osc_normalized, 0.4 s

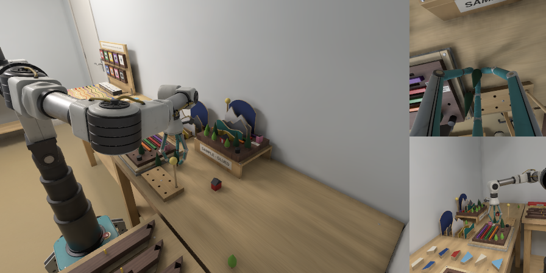R 415 -349 28, 0 0 -100, -68 -73 0, 23, tips 0 -19 200, 14 8 201, -16 9 200. Base. Camera 31 -996 554, 56 67 -48, 76 -65 -2

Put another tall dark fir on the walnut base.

[0.001, 0.002, 0.042, 0.000, 0.000, 0.000, 0.94, 0.000, 0.085, -0.030, -0.103, -0.060, -0.049, 0.103, -0.057, -0.043, 0.000, 0.000, 0.000]
